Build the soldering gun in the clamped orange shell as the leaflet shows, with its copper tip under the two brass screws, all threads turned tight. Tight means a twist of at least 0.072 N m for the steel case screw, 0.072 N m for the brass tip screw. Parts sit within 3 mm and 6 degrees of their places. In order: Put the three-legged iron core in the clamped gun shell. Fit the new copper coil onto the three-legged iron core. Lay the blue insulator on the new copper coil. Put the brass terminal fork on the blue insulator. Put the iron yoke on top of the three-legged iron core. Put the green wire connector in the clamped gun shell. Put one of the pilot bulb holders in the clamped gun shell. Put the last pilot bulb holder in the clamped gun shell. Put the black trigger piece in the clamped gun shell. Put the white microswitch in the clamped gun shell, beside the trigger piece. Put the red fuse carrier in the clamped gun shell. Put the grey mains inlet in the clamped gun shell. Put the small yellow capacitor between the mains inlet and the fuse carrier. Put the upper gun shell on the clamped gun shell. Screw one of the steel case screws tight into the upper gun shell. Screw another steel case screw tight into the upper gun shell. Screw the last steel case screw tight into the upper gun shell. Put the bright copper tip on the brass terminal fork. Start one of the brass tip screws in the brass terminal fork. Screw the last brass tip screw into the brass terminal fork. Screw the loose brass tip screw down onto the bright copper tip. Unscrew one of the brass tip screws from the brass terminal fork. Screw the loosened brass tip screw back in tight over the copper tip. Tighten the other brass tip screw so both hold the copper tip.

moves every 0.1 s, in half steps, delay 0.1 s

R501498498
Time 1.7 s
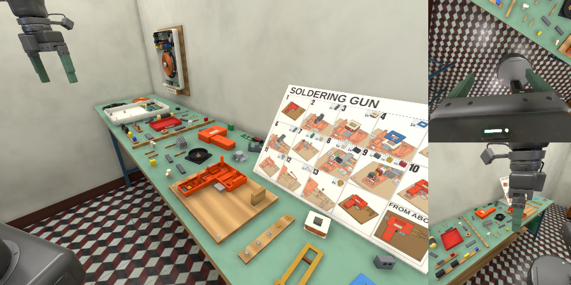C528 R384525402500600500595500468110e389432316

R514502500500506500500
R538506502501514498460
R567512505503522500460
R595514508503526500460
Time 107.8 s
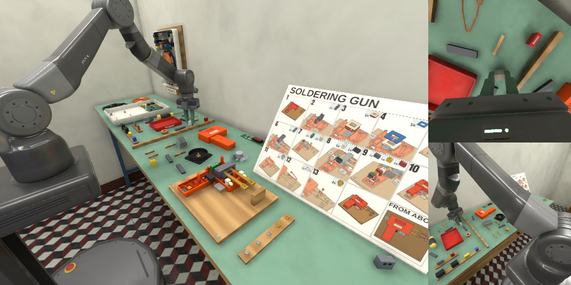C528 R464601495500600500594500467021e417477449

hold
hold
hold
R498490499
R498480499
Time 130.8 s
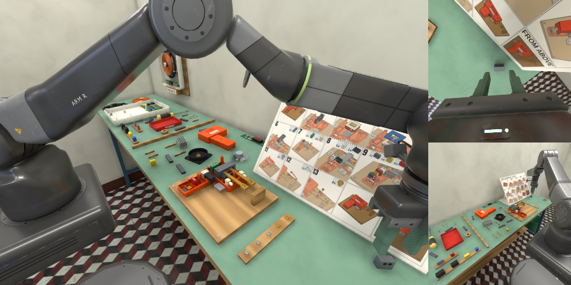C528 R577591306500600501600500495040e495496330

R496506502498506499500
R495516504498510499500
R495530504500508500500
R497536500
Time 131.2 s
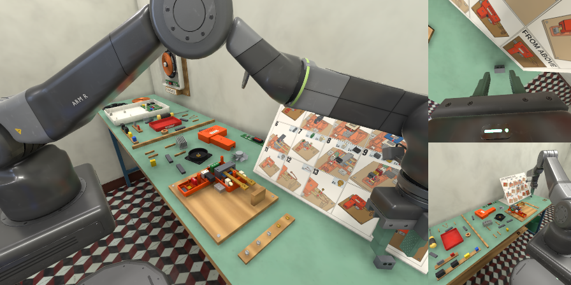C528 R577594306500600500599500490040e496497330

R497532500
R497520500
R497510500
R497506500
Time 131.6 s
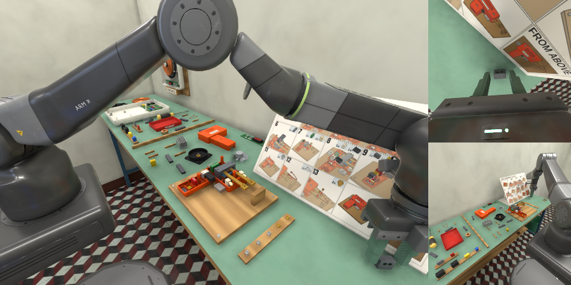C528 R577600306500600500599500490040e497500330

hold
hold
R497498500500500500460
hold
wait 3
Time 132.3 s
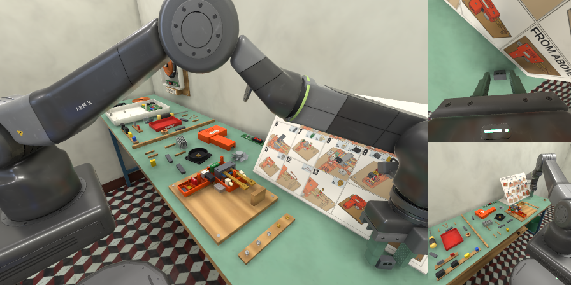C528 R577600306500600500599500490030e497500330

hold
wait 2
R497488500
R497478500
R497464500
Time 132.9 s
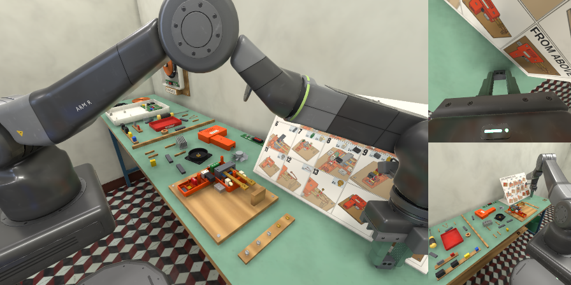C528 R577599306500600500599500490025e497499330

R497456500
R498444499
R494440501
R478442511500506500500
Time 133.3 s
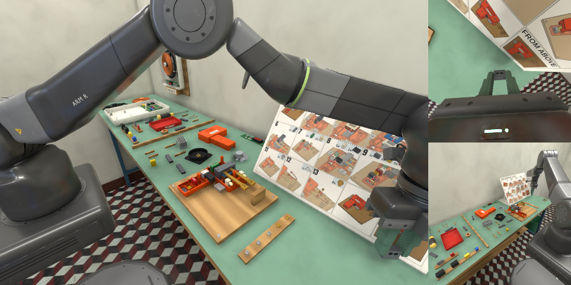C528 R577590306500600500599500490025e494493330

R453452526500514500500
R422466541500520500500
R397478553500522500500
R386488562500522500500
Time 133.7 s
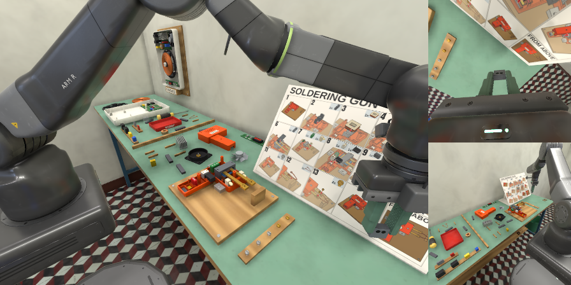C528 R565581312500600500598500479025e484475334

R383494562500522500500
R383500562499524502500
R382500561500524503500
R382498561502524501500
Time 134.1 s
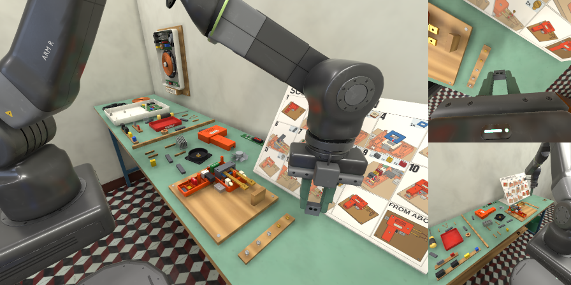C528 R541580325501600500593499462025e470459341

R382498561500524500500
R383498562499522502500
R383498562500522503500
R384498561502524501500
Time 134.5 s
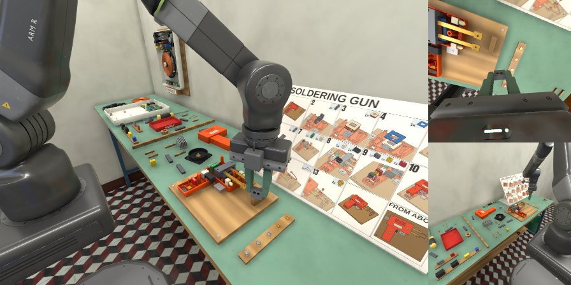C528 R516580338500600499585499447025e457448348

R384498561500524500500
R383502562500522500500
R384508561502522501500
R396520554502524501500
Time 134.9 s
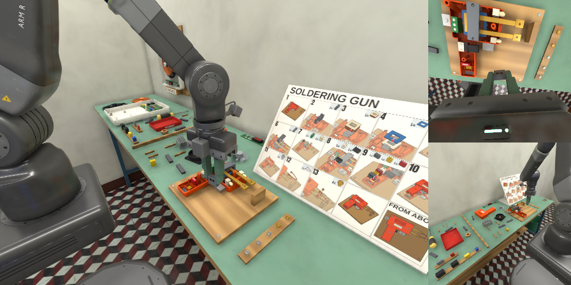C528 R491581350501600499575499433025e443441355

R415534545502524501500
R445542530502520501500
R472540515502516501500
R489524505
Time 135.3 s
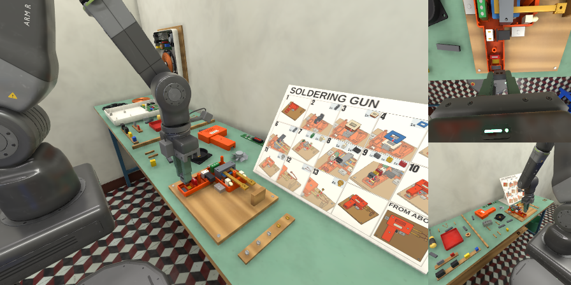C528 R475588358500600500563500422025e444443362

hold
hold
hold
hold
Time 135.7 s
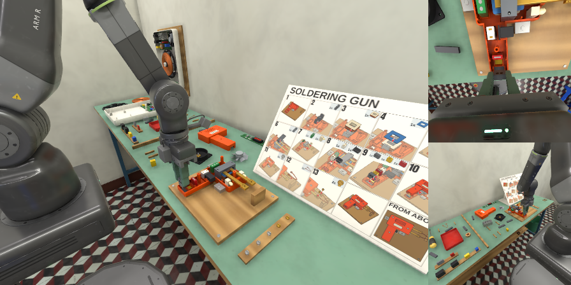C528 R475590359500600500561500421025e445444363

hold
R500500500
R501500498
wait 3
R498502503
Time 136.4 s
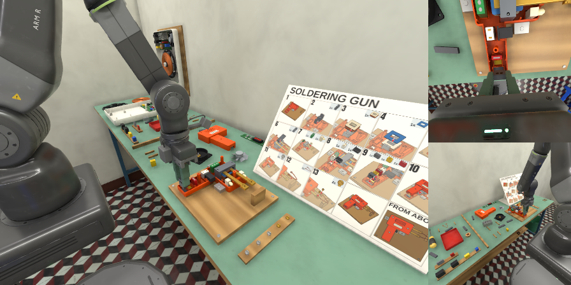C528 R475590359500600500561500421025e446444363

R498506503
R498512503
R497514500
R497514500498502499500
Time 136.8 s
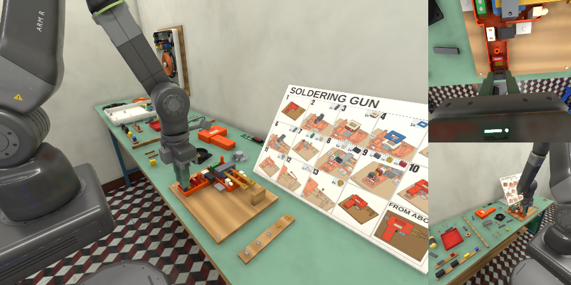C528 R475592359500600500561500421025e448446364

R497514500
R497512500500500500500
R498510499
hold
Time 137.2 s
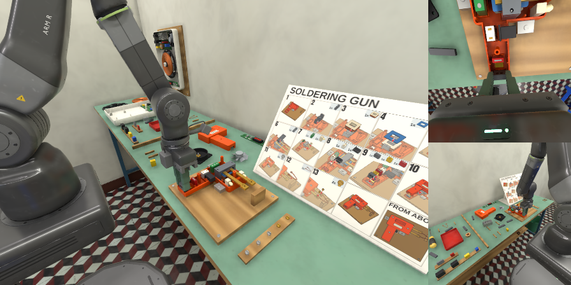C528 R475595359500600500561500421025e450448366

hold
R500502500500500500510
R500502500500500500506
hold
hold
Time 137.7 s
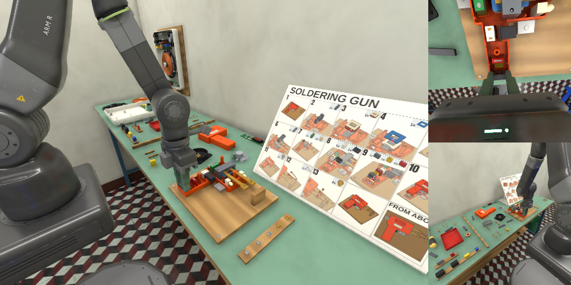C528 R475595359500600500561500421035e451448366

hold
hold
R498492499
R498484499
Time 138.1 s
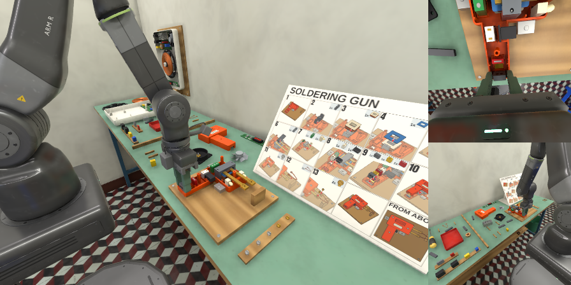C528 R475595359500600500561500421031e450447366

R497474500
R496466502500496500500
R485460514499480502500
R471460531498462503500
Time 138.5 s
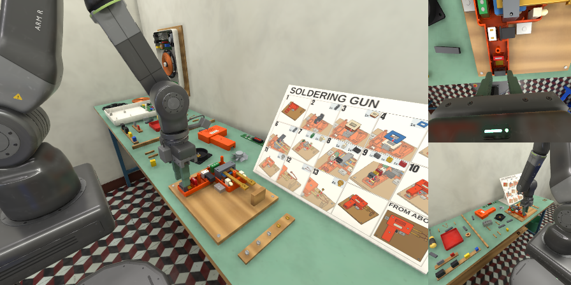C528 R474589360500600500566500424031e443443363

R449468559495446504500
R434480581495434504500
R424490591495430504500
R424496591495430504500
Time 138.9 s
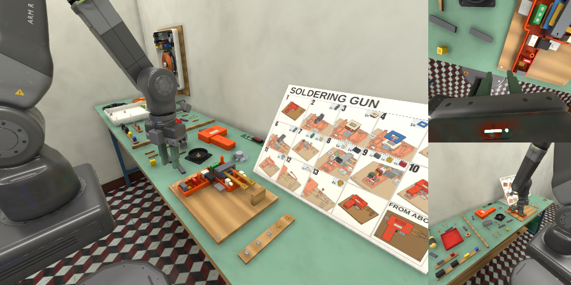C528 R461584375498600495592499460031e429439370

R423500593493428503500
R424506591494428501500
R430514583494430501500
R441520574494432501500
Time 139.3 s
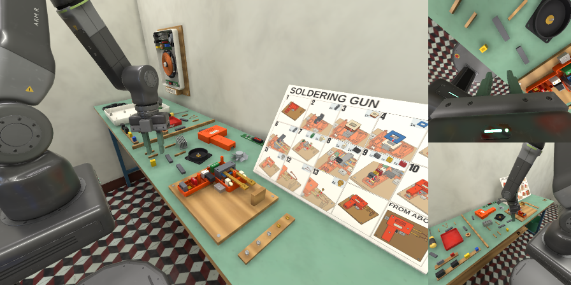C528 R445585394502599489599499512031e417440382

R460526550496438499500
R478530528496450499500
R491520509497472500500
R499508502502490501500
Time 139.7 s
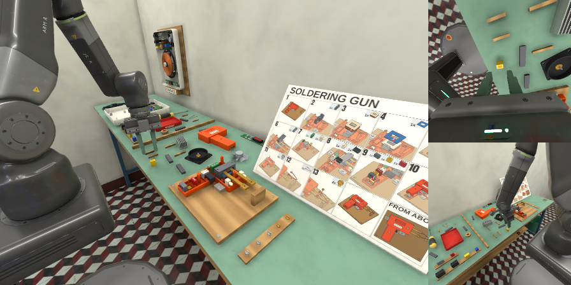C528 R439590401507599487589500546031e413444392

R501500498
hold
hold
hold
R500508497500498500500
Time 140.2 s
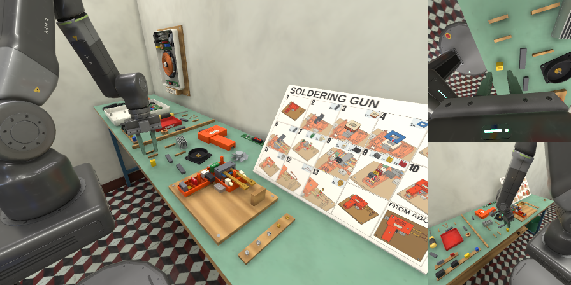C528 R439590401506599488589500546031e413444392

R501518496500496500500
R501528498
R501534498
R501528498
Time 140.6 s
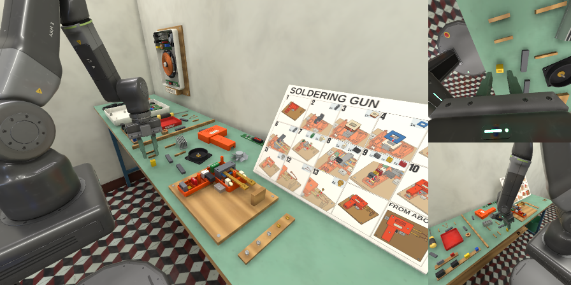C528 R440596401507599488588500548031e416448398

R500520497
R498512499
R500508500
hold
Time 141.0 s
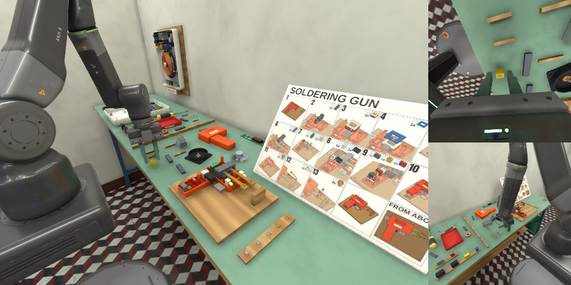C528 R440599401507599488588500548031e417451402

hold
R500498497500500500469
hold
hold
hold
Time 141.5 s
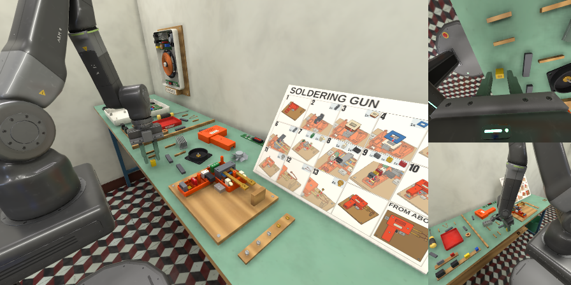C528 R440599401507599488588500548017e417451402

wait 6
R500500497
hold
hold
R501490498
R500480497
R500468497
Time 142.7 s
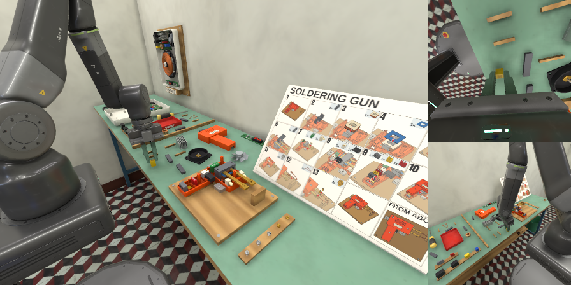C528 R440598401507599488588500548017e416450399

R500456497
R500446500
R502440497500502500500
R515444481500520500500
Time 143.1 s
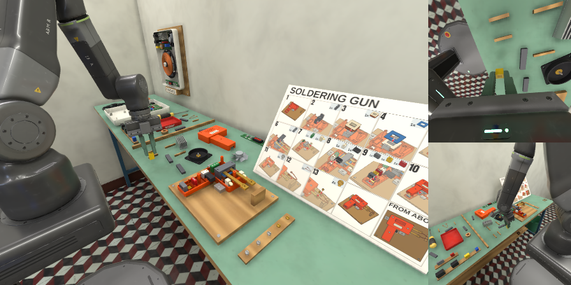C528 R440588401507599488588500548017e412442387

R532454461500540500500
R557470440500556500500
R575482421498566499500
R586492409498572499500
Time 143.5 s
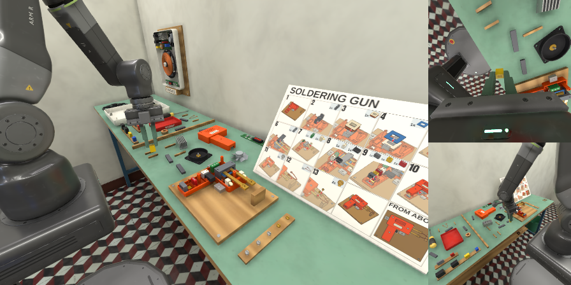C528 R449580392502599487598500518017e418438375

R587498407498572499500
R587504407498572499500
R585512410498572499500
R574528422498572499500
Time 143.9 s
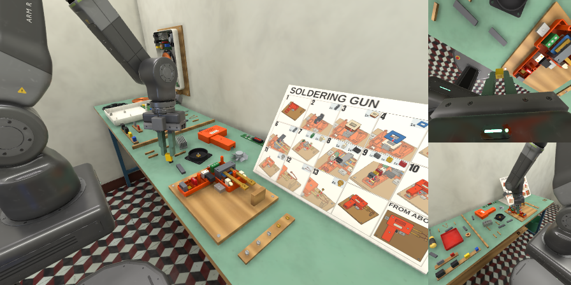C528 R467579373495599487594500465017e433439367

R558544438498570499500
R535548461498562499500
R515542481498548499500
R503524495498528499500
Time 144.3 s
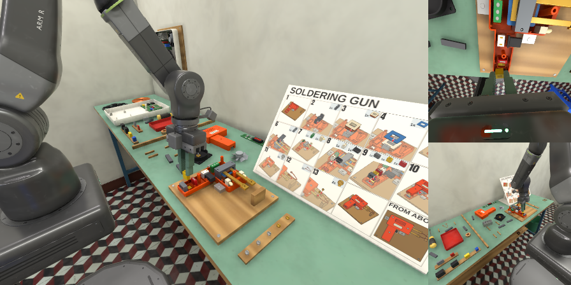C528 R478588362490599491567500426017e448446366

R500510500500510500500
R498500499
hold
hold
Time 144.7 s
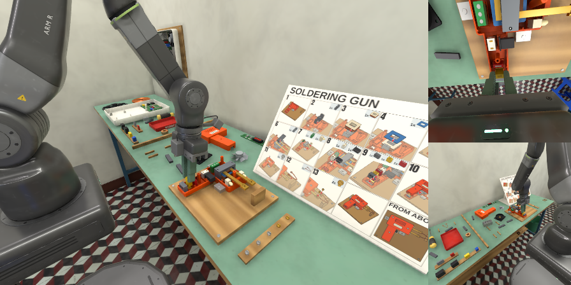C528 R479590362489599491561500421017e449447367

hold
R497500500
R496498502
hold
hold
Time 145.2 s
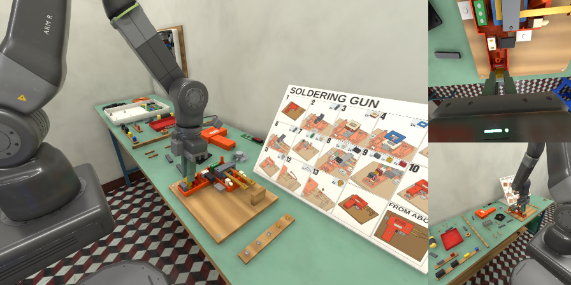C528 R478590362489599491561500421017e449447367

R498500499
hold
R498502499
R498506499
R498510499
R500512500
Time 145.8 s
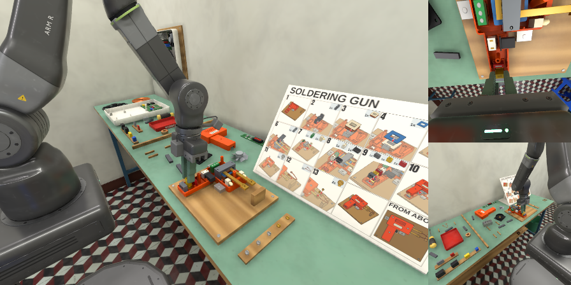C528 R478591362489599491561500421017e450448367

R500512500
R499512502
R497508500
hold
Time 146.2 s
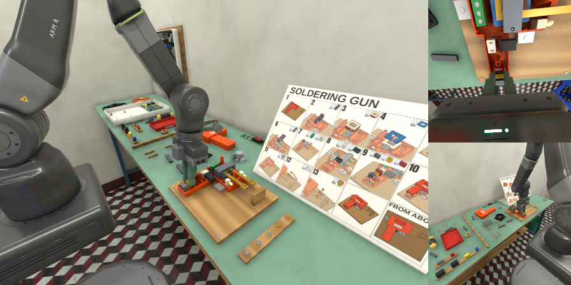C528 R479594362489599491561500421017e452449368

hold
R498502499500500500510
R498502499500500500506
hold
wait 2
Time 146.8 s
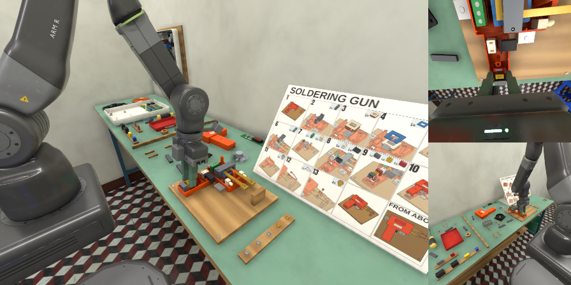C528 R479594362489599491561500421027e452450368

hold
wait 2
R498492499
R498484499
R498472499
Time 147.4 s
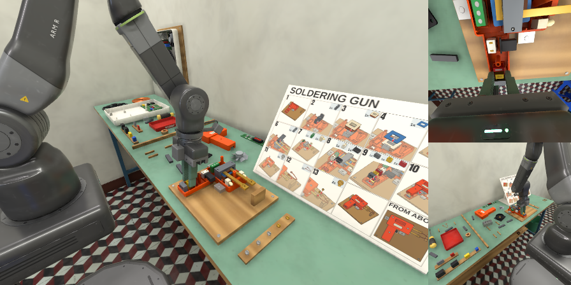C528 R479593362489599491561500421023e451449368

R499466504501498498537
R504464522501484498500
R513466548501466498500
R521476578502452497500
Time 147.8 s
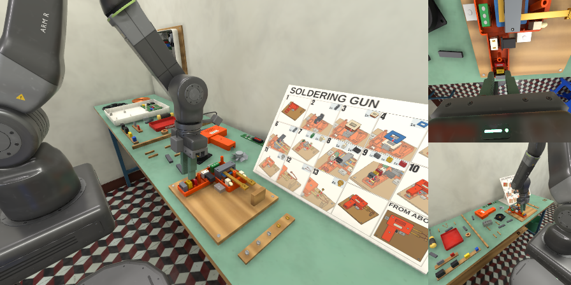C528 R479586365490599491567500426023e444445367

R528486603505444496500
R530494614504440498500
R531498617504438498500
R531500617506438499500
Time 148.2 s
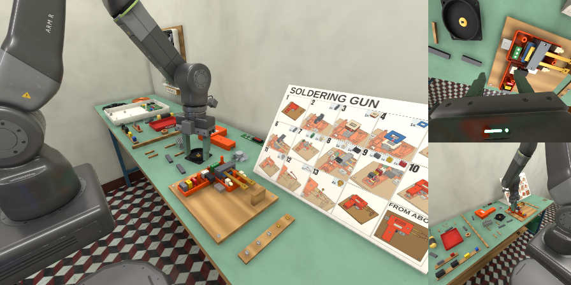C528 R485584387496599490591500460060e442447378

R531498617507438497500
R531498617508440499500
R529500616507440500500
R529502616506440502500
